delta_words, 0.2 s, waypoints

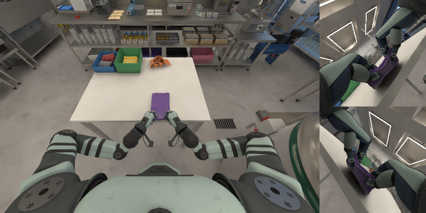R 38 558 305, -36 73 58, -32 -68 66, 2, tips 12 30 106, 17 44 106, 3 44 106, -11 38 102. L -25 556 303, 38 73 57, -32 68 -66, 0, tips 13 -29 106, 20 -42 105, 2 -42 106, -10 -38 102. Base. Head 0 56. Camera 1409, 0 83 56, 100 0 0

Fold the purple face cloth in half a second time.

R left 1 up 20 away 11 tipnear 7 ccw 1 close 2t503527489i499485494m500493497r500500500 L right 1 up 20 away 11 tipnear 7 cw 1 tipleft 1 close 1t501475490i496514494m501508496r500500500 B500500500
